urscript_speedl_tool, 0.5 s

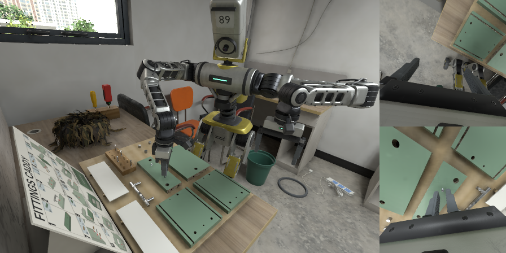R -69 472 585, 0 100 0, -5 0 -100, 17. L 310 342 537, 0 100 0, -84 0 55, 110. Base. Camera 533, 3 43 90, 100 -6 0

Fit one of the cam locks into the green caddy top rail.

speedl(in_tool([-0.102, -0.155, -0.029, 0.00, 0.01, 0.45]), a=5) # right
rq_move(196) # right
speedl(in_tool([0.000, 0.000, 0.000, 0.00, 0.00, 0.00]), a=5) # left
rq_move(0) # left
set_base([0.000, 0.000, 0.000])
